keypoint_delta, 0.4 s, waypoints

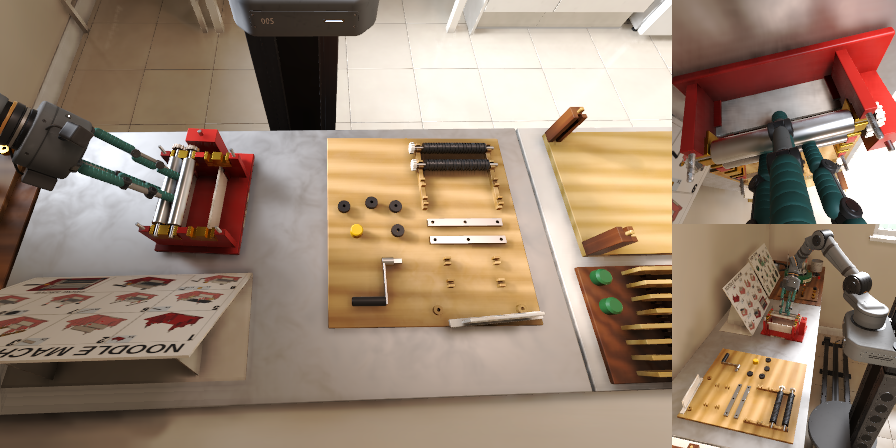R -311 537 290, 62 79 -2, -37 31 88, 37. Base. Camera 632, 2 93 38, 100 -2 0

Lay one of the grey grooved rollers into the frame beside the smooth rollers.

R496494500505495487494505513 B500500500
